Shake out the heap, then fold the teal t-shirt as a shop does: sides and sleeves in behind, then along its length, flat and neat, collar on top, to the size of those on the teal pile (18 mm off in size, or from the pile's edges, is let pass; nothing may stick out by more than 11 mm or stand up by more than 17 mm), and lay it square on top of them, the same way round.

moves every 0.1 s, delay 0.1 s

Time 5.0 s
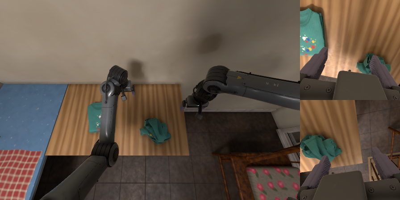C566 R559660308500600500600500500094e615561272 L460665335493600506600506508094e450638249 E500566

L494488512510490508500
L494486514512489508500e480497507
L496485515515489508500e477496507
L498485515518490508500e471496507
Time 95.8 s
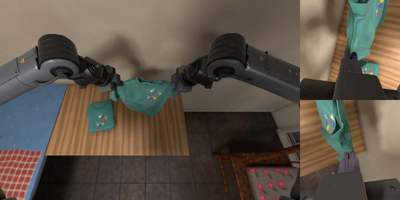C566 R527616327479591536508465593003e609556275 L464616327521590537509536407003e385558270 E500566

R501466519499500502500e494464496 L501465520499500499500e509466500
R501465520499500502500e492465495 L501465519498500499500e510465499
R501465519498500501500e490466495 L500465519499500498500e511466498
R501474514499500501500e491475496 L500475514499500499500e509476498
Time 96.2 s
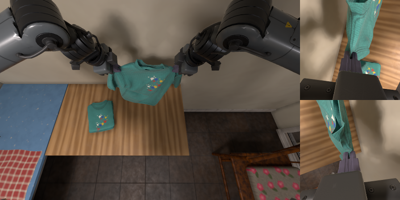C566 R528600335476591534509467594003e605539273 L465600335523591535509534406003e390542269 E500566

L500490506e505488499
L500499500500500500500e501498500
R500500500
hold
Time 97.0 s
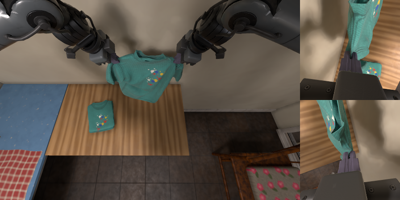C566 R528595338476591534509467594003e604537273 L465595338524591535509533406003e391539269 E500566

hold
hold
hold
hold
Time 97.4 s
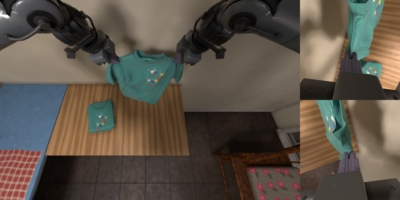C566 R528595338476591534509467594003e604537273 L465595338524591535509533406003e391539269 E500566

hold
hold
hold
hold
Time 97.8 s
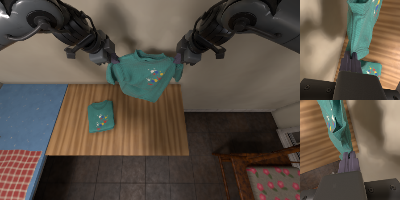C566 R528595338476591534509467594003e604537273 L465595338524591535509533406003e391539269 E500566

hold
hold
hold
hold
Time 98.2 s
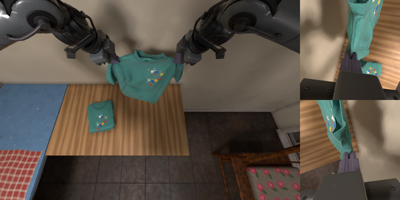C566 R528595338476591534509467594003e604537273 L465595338524591535509533406003e391539269 E500566

hold
hold
hold
hold
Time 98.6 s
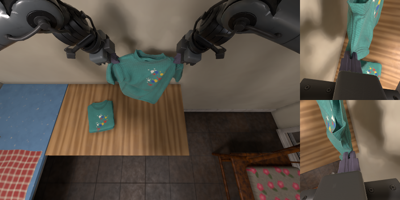C566 R528595338476591534509467594003e604537273 L465595338524591535509533406003e391539269 E500566

hold
hold
hold
R497497498498499502500 L503508498498501494500
R493494496496498504500e499494498 L506516496496502487500
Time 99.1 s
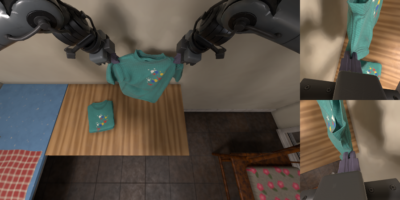C566 R528595338475591534509468594003e605537273 L465595338525590534509533406003e389541269 E500566

R492493495496499504500e499492497 L506519495496502485500
R492492496496499504500e499494498 L506518496496502485500
R493494496495498505500e500497499 L506517495496503484500
R493493496496498505500 L506517495496503484500
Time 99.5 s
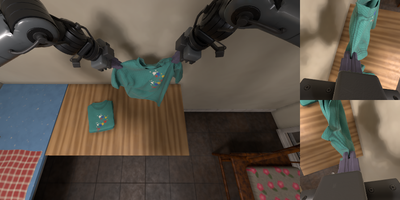C566 R524592336469591527508474596002e604534272 L468604336546584527513524404003e381552265 E500566

R492493496496499505500 L506518495496502485500
R492493496496499505500 L506517495496502485500
R493492495496498504500 L505516495496503485500
R493492495496498504500 L506517496496503485500
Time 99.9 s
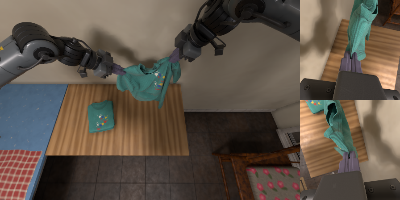C566 R521589334461590521508481598002e604535272 L470612334565573521513516402003e376563261 E500566

R490492495495498505500 L514519495496503485500
R489492495495497506500 L521521494497504484500
R489492494495497506500 L525521494498505484500
R489492494495497506500 L525521494497505484500
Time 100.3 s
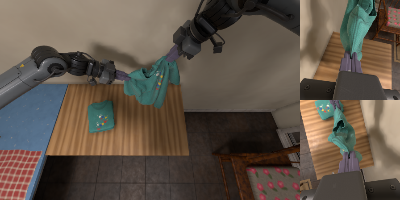C566 R517585332454588513505488599002e603536273 L478620331582556513510508401003e376574261 E500566

R488491494495497506500 L524521494497505484500
R488491494495497506500 L523522494498504484500
R489492494495498505500 L523521494497504484500
R490492495495498505500 L522520494497505486500
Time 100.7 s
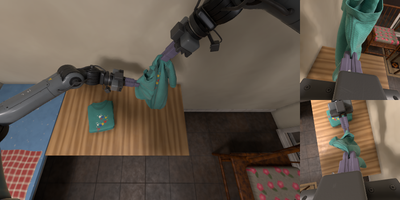C566 R511582329446584504501496600002e602537274 L488630329594535504504502400003e381588263 E500566

R493494497497498504500 L513512497499503491500e510514505
L504503499
L499500500
hold
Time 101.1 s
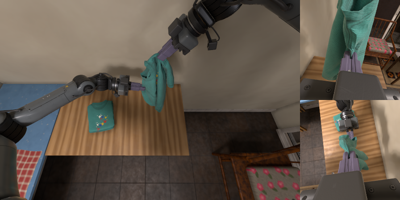C566 R509579328442582500499500600002e601537275 L493634327597524500500500400003e383591264 E500566

hold
L500500500500500500540
L500500500500500500540
L500500500499500500540
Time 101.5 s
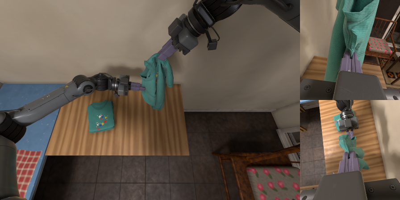C566 R509579328442582500499500600002e601537275 L493634328597524501500500400003e383591264 E500566

L500500500499500500540
L500500500500500500530
hold
hold
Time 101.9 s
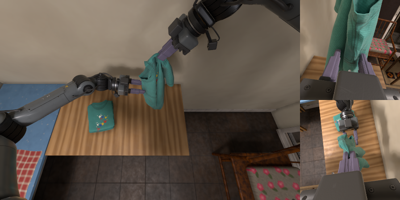C566 R509579328442582500499500600002e601537275 L493634327597524500501500400049e383591264 E500566

hold
hold
hold
hold
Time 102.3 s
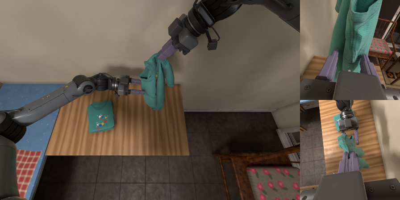C566 R509579328442582500499500600002e601537275 L493634327597524500501500400050e383591264 E500566

hold
L494501500
L480503500
L469506500
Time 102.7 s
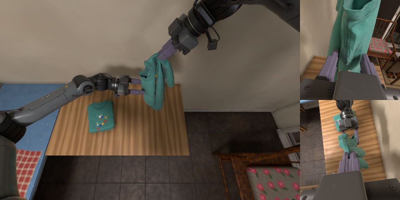C566 R509579328442582500499500600002e601537275 L491634327597524500500500400050e381591262 E500566

L466506500
L467506500
L467506500
L473504500
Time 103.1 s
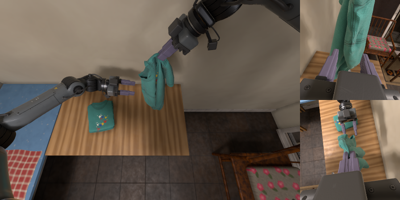C566 R509579328442582500499500600002e601537275 L476637327597524501501500400050e376589257 E500566

L487502500
hold
hold
hold
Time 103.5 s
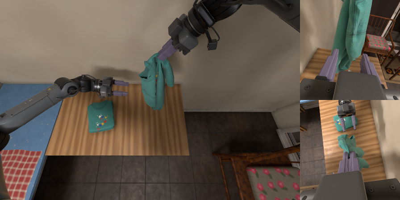C566 R509580328442582500499500600002e601537275 L471637327597524500501500400050e375589256 E500566

hold
hold
hold
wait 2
R500452500
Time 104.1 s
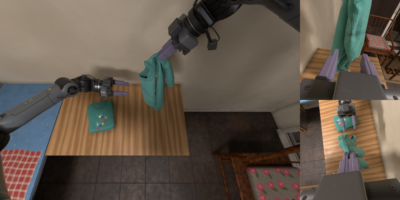C566 R509579328442582500499500600002e601537275 L471637327597524500501500400050e375589256 E500566

R500422500e476453489
R500495501500500499500e498493498 L500499502
R500588500e523547511
R499541498
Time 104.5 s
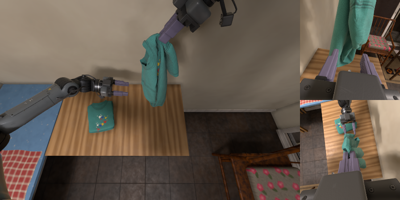C566 R509573328443582500499500600002e600536275 L471638328597524500500500400050e375589257 E500566

R500428500
R502443502
R500554499e514528505
R499575498
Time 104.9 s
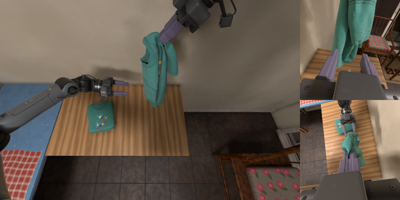C566 R509568328443582500499499600002e599534274 L471638328597524500500500400050e375589256 E500566

R500477498
R501417501
R501497500e499496499
R500592499e524548510
